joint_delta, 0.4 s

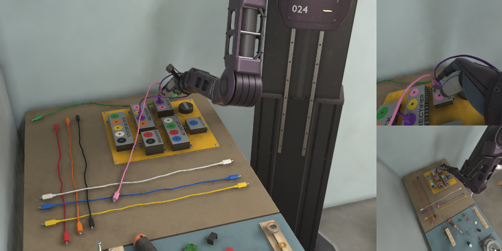R joints 37 -6 147 108 10 -18 33, -60 -432 88, -1 -75 -67, -100 1 0, 1, tips 12 29 104, 14 49 105, 5 37 54, -9 36 47, -18 35 43. Torso joints 850. Base. Camera 1222 -39 829, -81 -20 -55, -23 97 -1

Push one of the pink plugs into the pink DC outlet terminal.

R467487492438537533508499t502511496i501489496m500500500r500500500l500500501 B500500500
